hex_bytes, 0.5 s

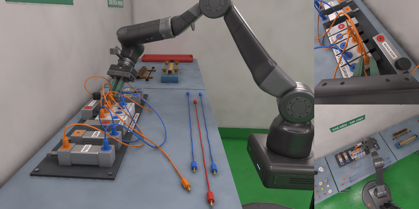R -173 306 953, -33 76 -56, -86 0 50, 14. Base. Camera 1194, 0 34 94, 100 1 0

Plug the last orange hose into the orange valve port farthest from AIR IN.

7BC7F9853800800800FF6800800800
